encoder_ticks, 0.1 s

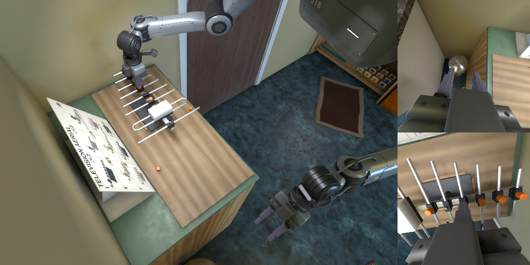R joints 26 17 17 56 -58 -82 22, 530 -422 150, 0 0 -100, 22 -98 0, 0. L joints -34 18 -2 123 4 -51 23, 372 317 207, 63 11 -77, 17 -99 0, 44. Torso joints 654. Base. Camera 642 371 967, -25 -48 -84, -91 42 4
2347,2239,2237,2681,1390,1117,2304,0,1659,2256,2030,3450,2091,1473,2305,44,654,0,0,2048

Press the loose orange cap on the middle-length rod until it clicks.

2344,2248,2213,2664,1416,1145,2295,0,1658,2256,2032,3452,2090,1472,2306,44,653,0,0,2048
